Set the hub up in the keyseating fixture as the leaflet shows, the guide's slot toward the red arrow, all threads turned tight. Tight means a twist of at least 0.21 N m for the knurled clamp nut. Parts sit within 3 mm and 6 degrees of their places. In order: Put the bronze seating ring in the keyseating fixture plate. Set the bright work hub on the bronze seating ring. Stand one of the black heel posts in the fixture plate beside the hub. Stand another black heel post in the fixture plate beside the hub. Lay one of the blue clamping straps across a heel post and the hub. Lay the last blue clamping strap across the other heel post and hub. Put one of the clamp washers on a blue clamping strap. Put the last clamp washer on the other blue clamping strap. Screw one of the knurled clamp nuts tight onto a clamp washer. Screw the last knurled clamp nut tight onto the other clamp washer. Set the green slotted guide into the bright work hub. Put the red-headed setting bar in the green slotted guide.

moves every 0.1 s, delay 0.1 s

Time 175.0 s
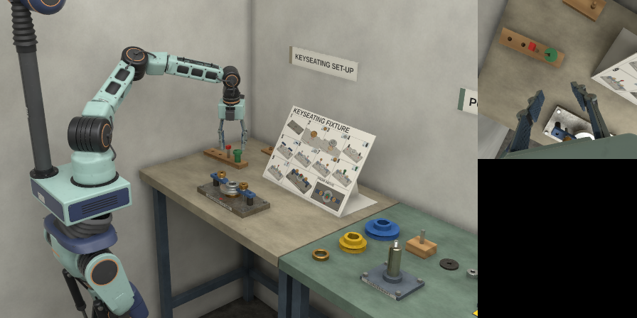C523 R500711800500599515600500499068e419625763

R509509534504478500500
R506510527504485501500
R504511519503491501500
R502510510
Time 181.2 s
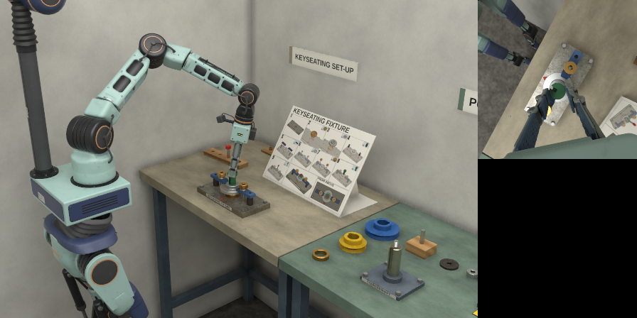C523 R500713740480598503512499599037e433609747

R500504500
R500504500
R500505500
R500505500
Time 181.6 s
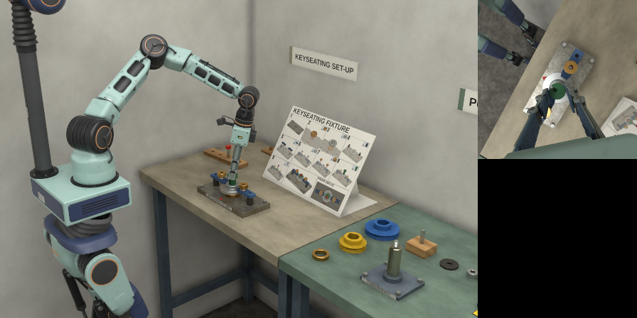C523 R500715740480598503512499599037e434609747

R500505500e501505503
R500504500
R500504501
R500504501
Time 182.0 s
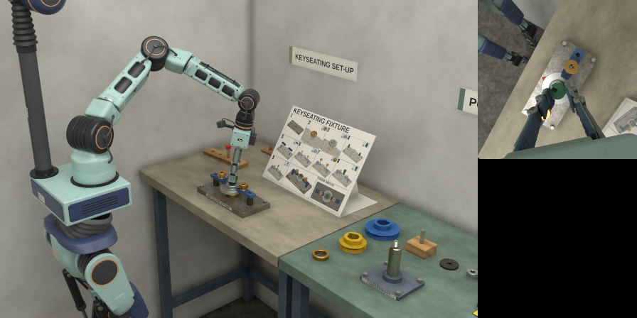C523 R500717740480598503512499599037e434611748

R501505500
R501505500
R500506501
R500504501
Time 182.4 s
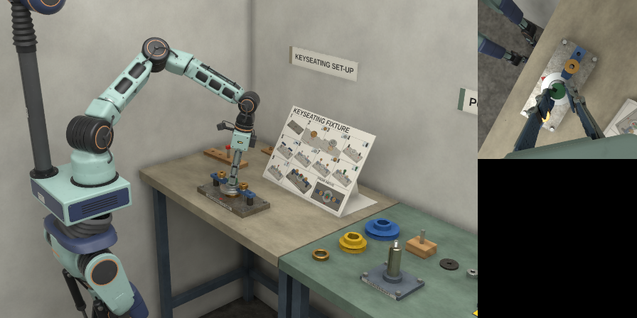C523 R500720740480598503512499599037e435612748

hold
R501501501
hold
hold
R500500501501500500510
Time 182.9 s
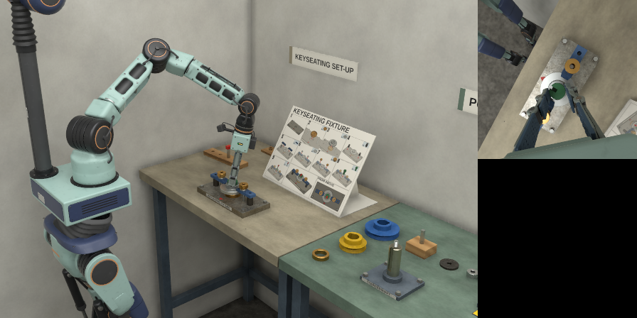C523 R500721740480598503512499599037e436613748

R500500501501500500509
R500500500500500500500
hold
hold
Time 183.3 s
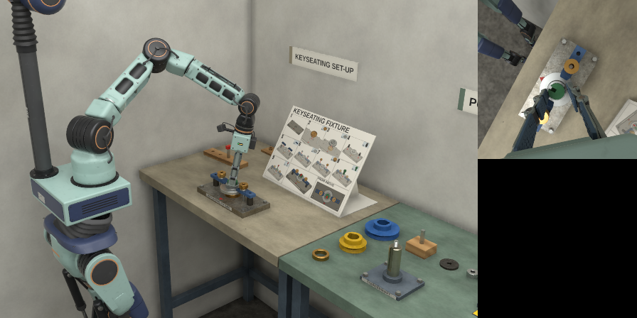C523 R500721740480598504512498599046e436613748

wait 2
R500489504500502500500
R499479510500506501500
R497472524501516504500
R495473537502527506500e493498503
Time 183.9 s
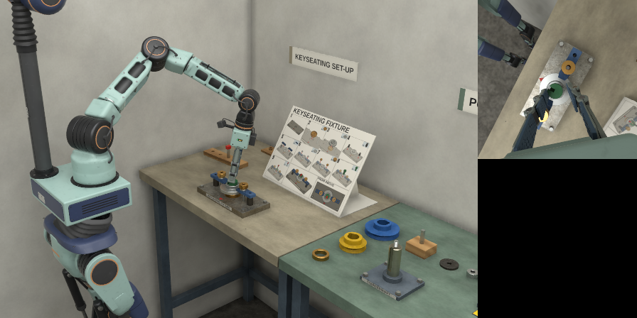C523 R499715743480598505519499598046e434610747

R492480549503537508500e492501506
R490489554505543508500e490500506
R491495553506545508500e487497505
R493498549508544507500e482494505
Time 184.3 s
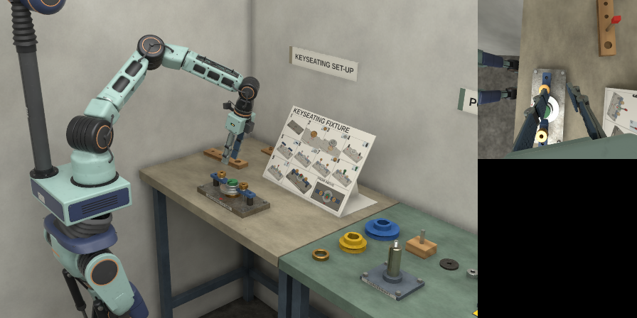C523 R496708762477595521563498578046e430610749

R493499548509544505500e476490506
R494499546509544503497e468488506
R494500545509543501497e462488507
R494500544509542500500e457490507
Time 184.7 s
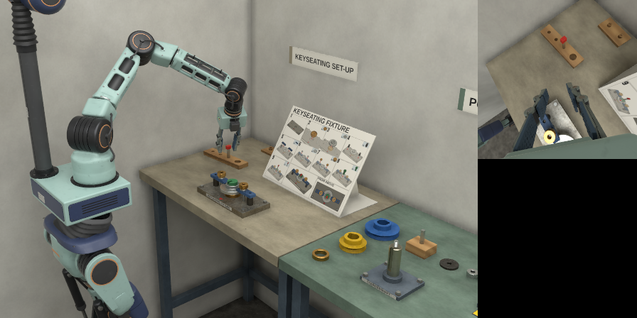C523 R493707783491589544598499522043e420607752

R494500545509541499500e452494508
R494502545509540498500e450501510
R494504545508536496500e452507511
R494507542506531496500e457514513
